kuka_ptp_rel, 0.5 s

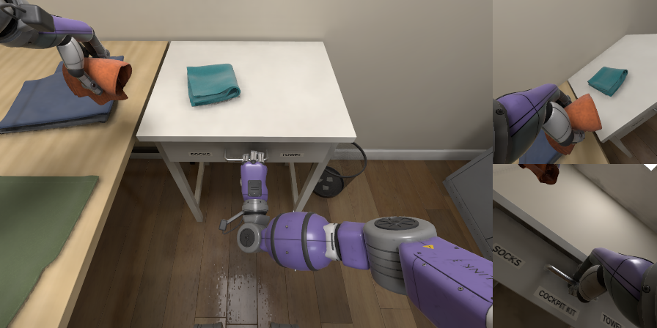R joints 68 13 -101 69 -68 -87 126, 549 -7 697, 92 0 -39, 39 0 92, 0, tips 15 42 123, 21 49 125, 4 45 123, -12 49 121. L joints 111 70 -71 114 64 -70 43, 550 279 951, 4 0 -100, -100 6 -4, 25, tips 16 -26 124, 21 -68 125, 4 -64 126, -13 -61 122. Torso joints 349. Base. Head 0 56. Camera 181 0 1215, 56 0 -83, 0 -100 0

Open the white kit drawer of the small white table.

R: PTP_REL {A1 -6.82, A2 3.86, A3 -5.06, A4 13.31, A5 -6.00, A6 -11.48, A7 -7.81}
R: SET_index({index_x -0.2, index_y -1.3, index_z -0.3})
R: SET_middle({middle_x 0.0, middle_y -1.0, middle_z 0.2})
R: SET_ring({ring_x 0.1, ring_y 1.1, ring_z 0.5})
L: PTP_REL {A1 -0.02, A2 -0.04, A3 -0.02, A4 -0.07, A5 -0.01, A6 0.02, A7 -0.02}
L: GRIP(21.8)
